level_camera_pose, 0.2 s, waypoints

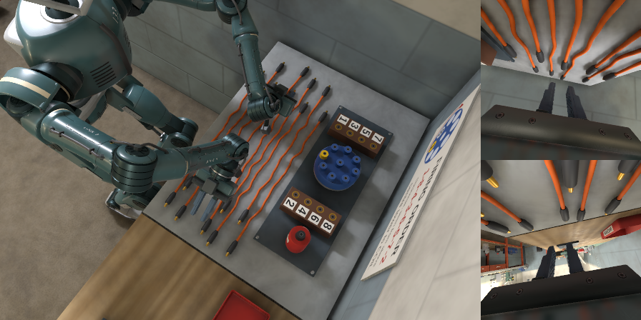R -81 1060 335, -44 58 -68, 84 1 -54, 22. L 178 1059 731, 46 59 67, -82 0 57, 22. Base. Camera 1139, 3 90 42, 100 -3 0
R480765334456558432584501446022 L545765433546559567418500557022 B500500500

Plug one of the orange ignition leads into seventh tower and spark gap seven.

R480765334455558432584501446022 L545765433545559567417500557022 B537500500
